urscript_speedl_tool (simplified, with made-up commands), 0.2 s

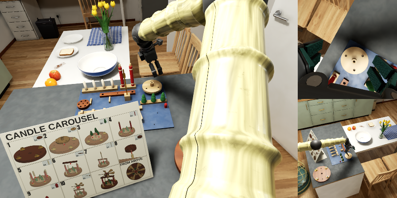R 8 553 834, 21 93 30, 33 22 -92, 112. Base. Camera 698, -2 69 73, 100 4 0

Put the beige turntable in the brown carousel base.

speedl(in_tool([-0.035, 0.020, -0.026, -0.43, -0.37, 0.54]), a=5)
rq_move(0)
set_base([0.000, 0.000, 0.00])
